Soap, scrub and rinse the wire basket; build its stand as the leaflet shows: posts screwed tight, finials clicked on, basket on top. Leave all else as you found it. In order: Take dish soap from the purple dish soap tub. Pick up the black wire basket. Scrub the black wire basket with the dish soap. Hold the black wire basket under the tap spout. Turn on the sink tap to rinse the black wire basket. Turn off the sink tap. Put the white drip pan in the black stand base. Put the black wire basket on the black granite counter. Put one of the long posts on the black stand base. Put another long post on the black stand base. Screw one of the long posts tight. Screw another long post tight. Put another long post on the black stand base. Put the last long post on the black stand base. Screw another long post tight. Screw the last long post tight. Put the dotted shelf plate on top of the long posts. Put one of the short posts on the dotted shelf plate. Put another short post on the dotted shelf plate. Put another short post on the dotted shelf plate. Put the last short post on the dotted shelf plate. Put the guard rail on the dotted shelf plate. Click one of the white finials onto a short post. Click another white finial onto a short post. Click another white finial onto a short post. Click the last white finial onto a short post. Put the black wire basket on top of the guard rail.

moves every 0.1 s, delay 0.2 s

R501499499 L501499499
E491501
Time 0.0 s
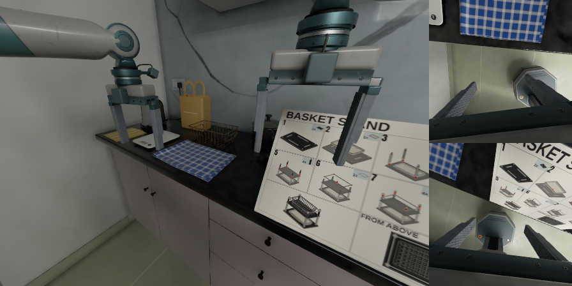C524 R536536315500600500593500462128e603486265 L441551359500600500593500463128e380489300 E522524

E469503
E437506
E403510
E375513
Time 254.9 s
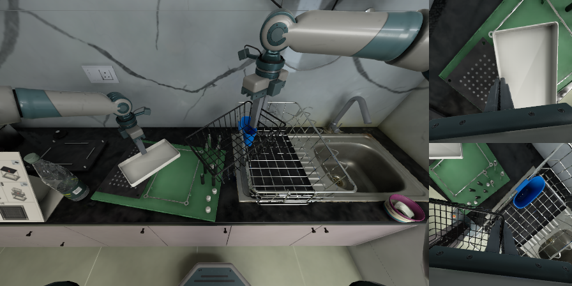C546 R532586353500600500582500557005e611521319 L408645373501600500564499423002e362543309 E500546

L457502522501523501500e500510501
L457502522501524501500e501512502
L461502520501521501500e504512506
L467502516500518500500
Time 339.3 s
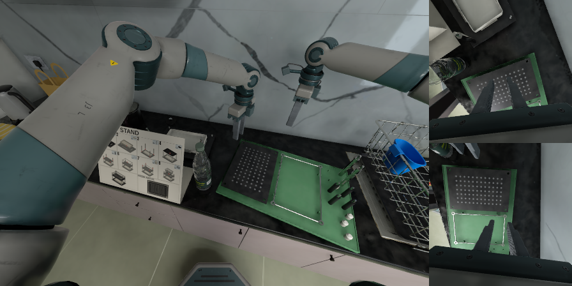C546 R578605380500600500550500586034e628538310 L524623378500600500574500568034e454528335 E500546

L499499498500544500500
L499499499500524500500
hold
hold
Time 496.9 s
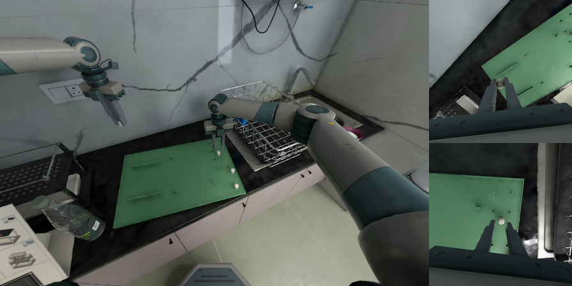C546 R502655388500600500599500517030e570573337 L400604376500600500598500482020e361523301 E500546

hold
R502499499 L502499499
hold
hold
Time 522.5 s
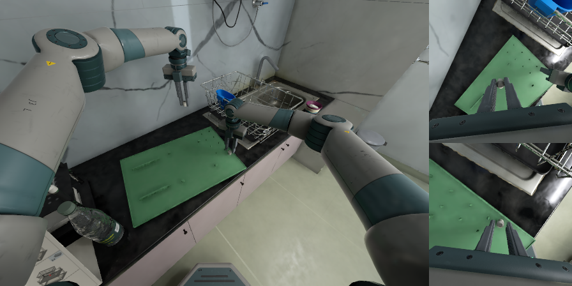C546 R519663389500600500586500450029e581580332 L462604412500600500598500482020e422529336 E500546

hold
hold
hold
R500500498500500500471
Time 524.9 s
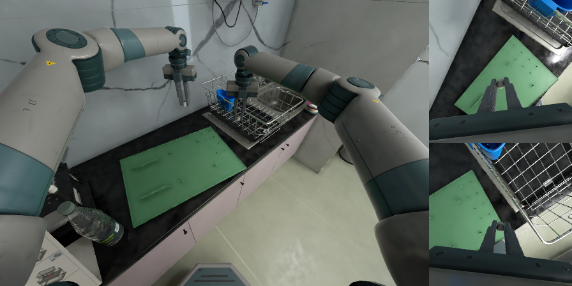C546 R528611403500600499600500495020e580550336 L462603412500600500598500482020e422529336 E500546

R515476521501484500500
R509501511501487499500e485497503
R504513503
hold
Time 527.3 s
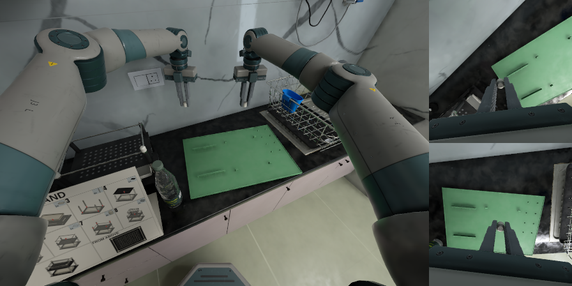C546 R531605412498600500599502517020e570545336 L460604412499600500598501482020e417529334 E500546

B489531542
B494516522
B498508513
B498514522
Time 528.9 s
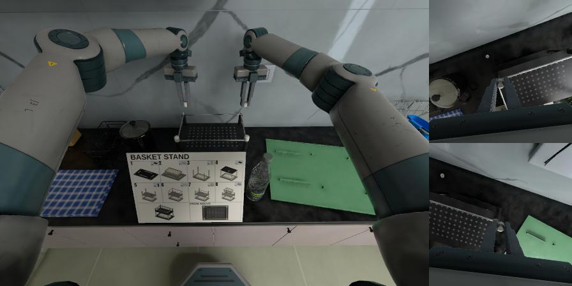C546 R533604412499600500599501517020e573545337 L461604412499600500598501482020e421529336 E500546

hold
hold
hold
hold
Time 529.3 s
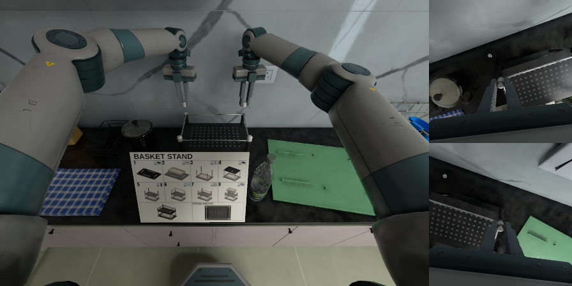C546 R534604412500600500599500517020e575545337 L462604412500600500598500482020e423529336 E500546

hold
hold
R497506495 L496506494
R497513492 L495513491
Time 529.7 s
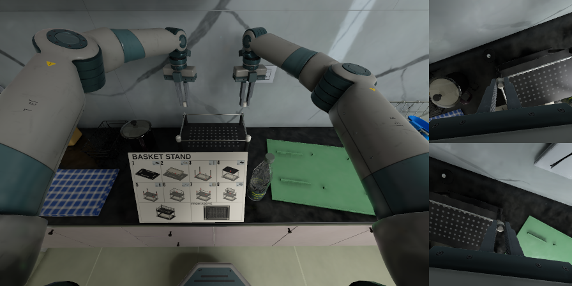C546 R534604412500600500599500517020e575545337 L462604412500600500598500482020e422529336 E500546

R497518492 L494518491
R497516494 L495518493
R498511496 L497512495
hold
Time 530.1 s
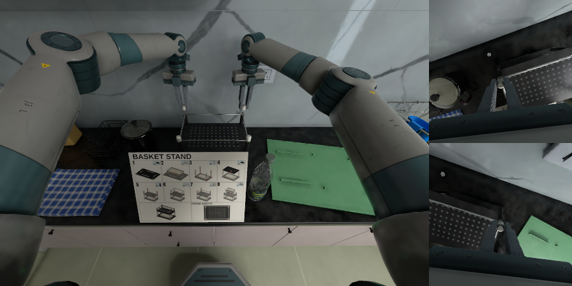C546 R533609411500600500599500517020e577548337 L460609410500600500598500482020e418531336 E500546

hold
hold
hold
hold
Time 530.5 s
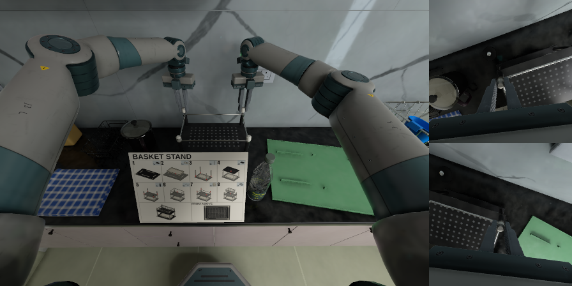C546 R532611410500600500599500517020e577550337 L460611410500600500598500482020e417532335 E500546

R501500499 L500500499
R502502499 L501501499
R502505499 L501505499
R502508498 L501508498
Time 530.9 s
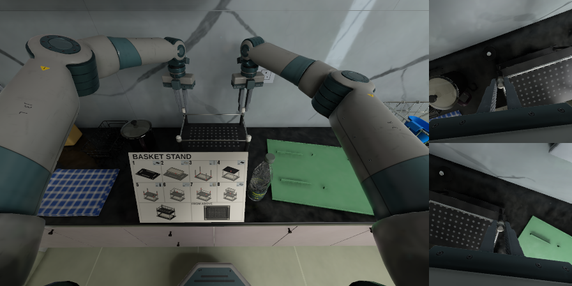C546 R532611410500600500599500517020e577550337 L460611410500600500598500482020e418532336 E500546

R501511498 L500511498
R500512498 L500512498
R500512498 L500511499
R500511498 L500510499
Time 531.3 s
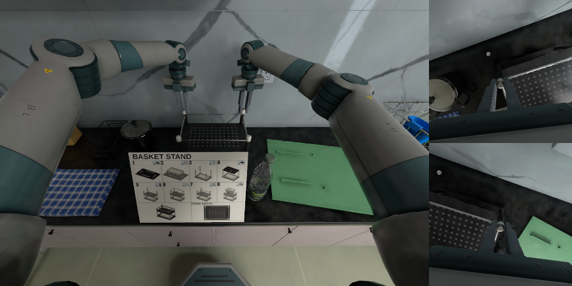C546 R533614410500600500599500517020e577552337 L460614410500600500598500482020e418534336 E500546

R500512498 L500511499
L500511499
hold
hold
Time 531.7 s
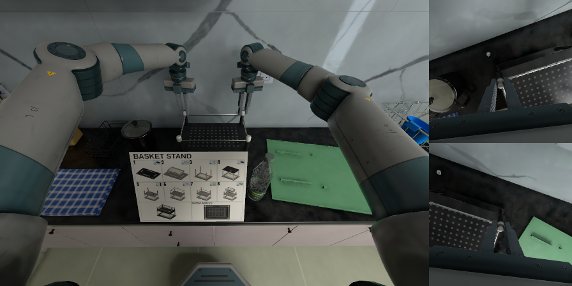C546 R533615412500600501599500517020e577553339 L460615411500600501598500482020e418535338 E500546

hold
R501506499 L500506499
R501502499 L500501499
R501497499 L500497499e504498500
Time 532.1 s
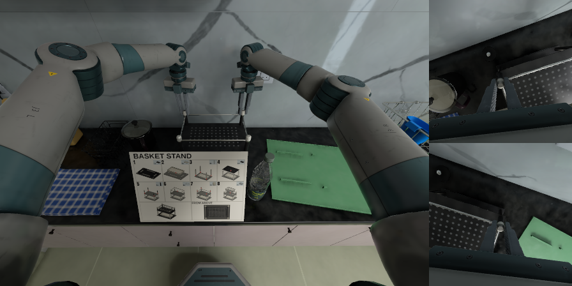C546 R533615412500600501599500517020e577553339 L460615411500600501598500482020e418535338 E500546

R500494499 L500494498
R500493498 L500493498
hold
hold
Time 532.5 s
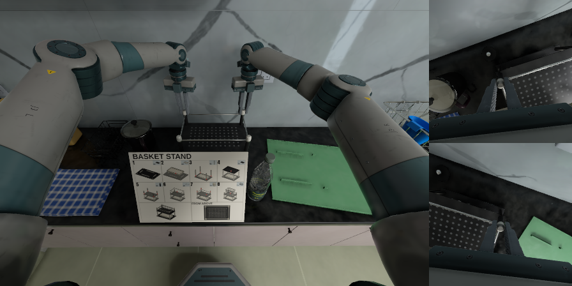C546 R533614410500600500599500517020e577552337 L460614410500600500598500482020e418533336 E500546

hold
hold
hold
R501502499 L500503498
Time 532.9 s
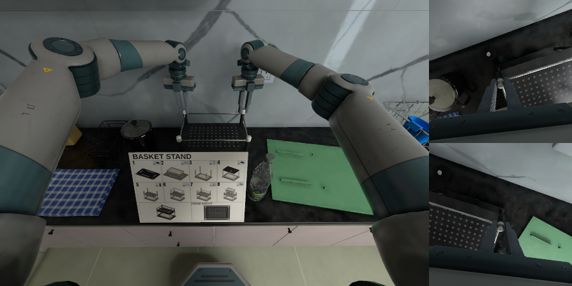C546 R533613410500600501599500517020e578551337 L460613410500600500598500482020e418533336 E500546

R501505498 L500505498
R501505498 L500505498
hold
hold
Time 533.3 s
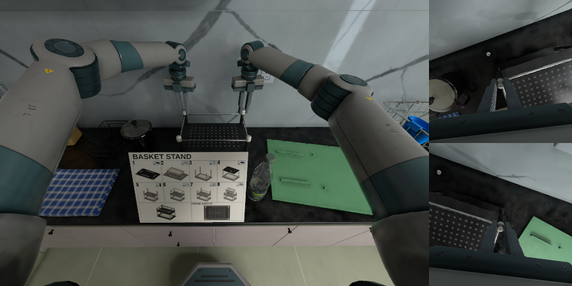C546 R533614410500600500599500517020e578552337 L460615410500600500598500482020e418534336 E500546

hold
hold
hold
hold
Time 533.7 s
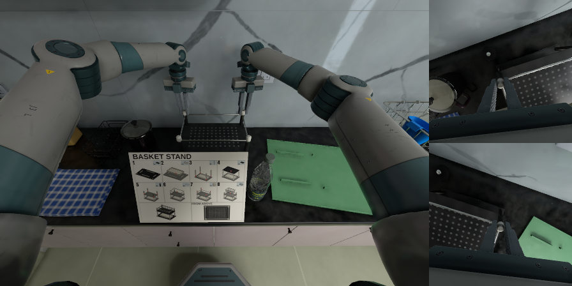C546 R533615410500600500599500517020e578552337 L460615410500600500598500482020e418534336 E500546

R500501498
hold
hold
R501501498500500499510 L500500498500500500510
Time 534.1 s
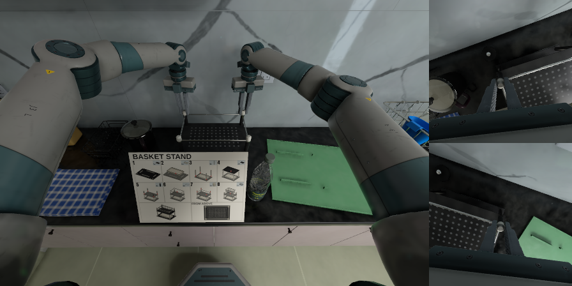C546 R533615410500600500599500517020e578552337 L460615410500600500598500482020e418534336 E500546

hold
hold
R500499499500500500500
hold
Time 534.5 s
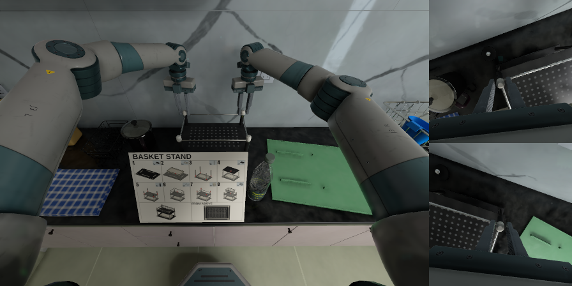C546 R533615410501600500599499517030e578552337 L460615410500600500598500482030e418534336 E500546

hold
R499496498 L500496499
R500484498 L500484499500499500500
R500470496500498500500e494483501 L499470498501497500500
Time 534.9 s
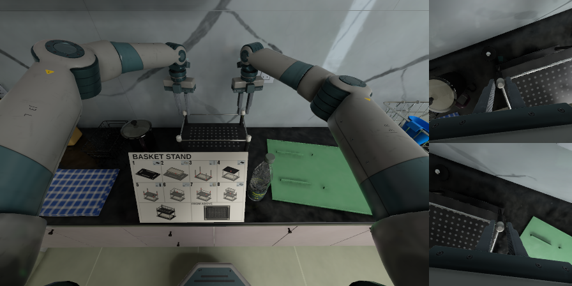C546 R533615410501600500599499517030e577552337 L460615410500600500598500482030e418534336 E500546

R500460485500495500500e506478498 L491462495501491499500
R500461470500491500500 L479465491501484498500
R500473453500488500500 L462481487501479498500e466486488
R500488440500486500500 L449498484502477498500e453492485
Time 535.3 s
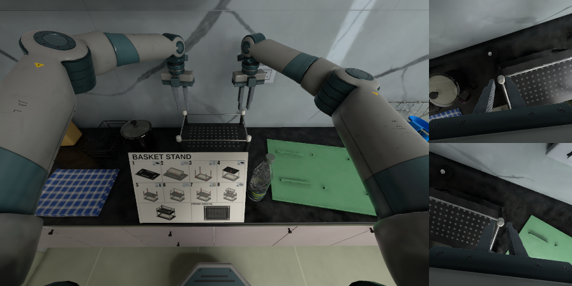C546 R533605407501600500598499521030e581546336 L458605409501600501600499490030e414528334 E500546

R500499432499486500500 L440511482502476498500e446497481
R500504428499486500500 L436516481502476497500e444501479
R500504427498486500500 L435517480501476497500
R501504427499486500500 L435516480501476497500
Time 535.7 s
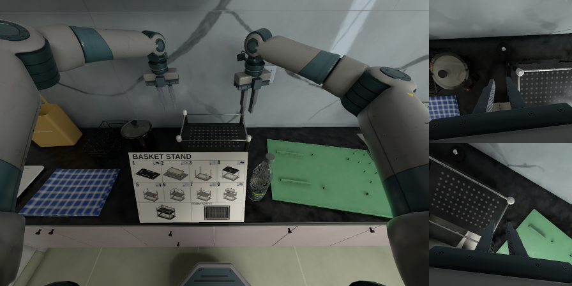C546 R533602387501600501593499536030e597546331 L440606405503600504598497517030e397525328 E500546

R501504427498487500500 L436516480501476498500
R501504430498487501500e526505487 L436516481501476498500e456507474
R500504439498489501500 L436517480501476498500
R501503452498491500500 L436517481502476498500
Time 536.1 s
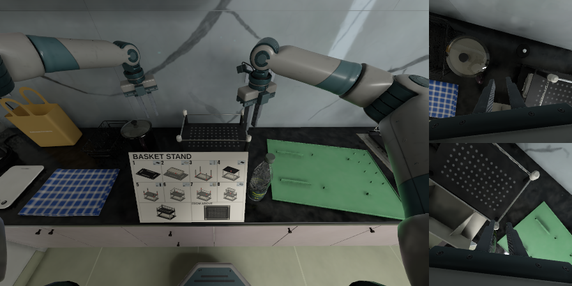C546 R533603364501600501587499550030e608549326 L419612399504600506590493543030e379526319 E500546

R501502469499494500500 L436517480502476498500e458520471
L436516480502475498500
L435517481501476498500
R500500497 L435516481501476498500
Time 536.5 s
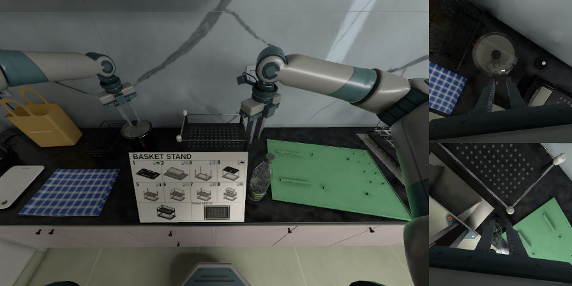C546 R533604352500600501582499557030e612549324 L397618393505599510574490566030e364531309 E500546

L436516481501476498500e473512472
L436516480502476498500e473517472
L436516480502476499500e475519472
L436516480502476499500
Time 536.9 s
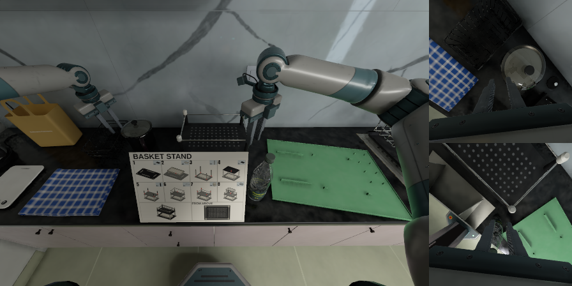C546 R533604352500600501582499557030e613549324 L376624387504599512553487584030e354535298 E500546

L435516481502475498500
L436516481502475498500
L439518482502476498500
L445521483502477499500
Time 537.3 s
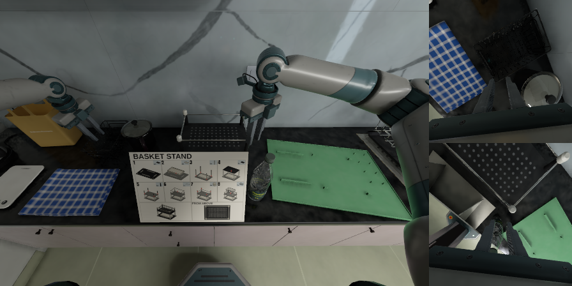C546 R533604352500600500582499557030e613549324 L355630381503599515528485595030e346542288 E500546

L462526488501480499500
L479528493501484499500e500511501
L494521497501490500500e503505507
L499511499e503501506
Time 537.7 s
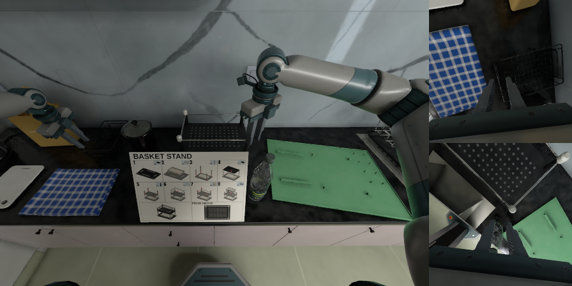C546 R533604352500600501582499557030e613549324 L340638377501599517504483598030e343547284 E500546

Le502501503
L501499498500500500500
hold
hold
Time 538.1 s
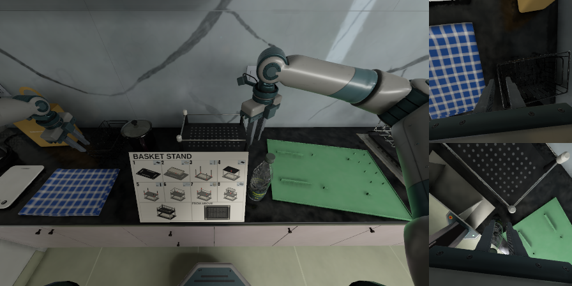C546 R533604352500600500582499557030e613549324 L339641377500598518500482598030e343547284 E500546

hold
hold
hold
R502499499 L502497500
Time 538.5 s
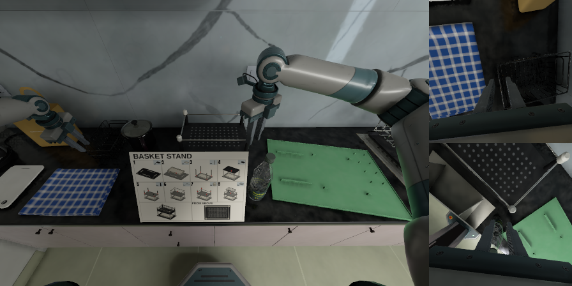C546 R533604352500600500582499557030e613549324 L339641377500598517500483598030e343547284 E500546

L503497500
hold
R501499500
hold
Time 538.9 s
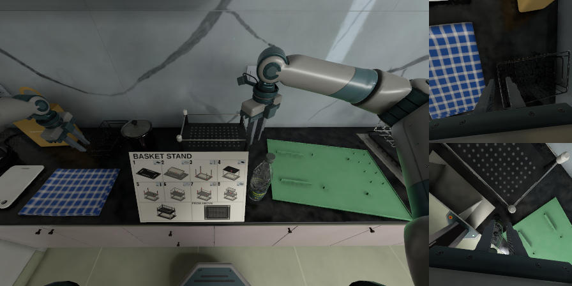C546 R533604352500600500582499557030e613549324 L340641377500598517500483598030e343547284 E500546

hold
hold
L501511500500499500506
L501525501
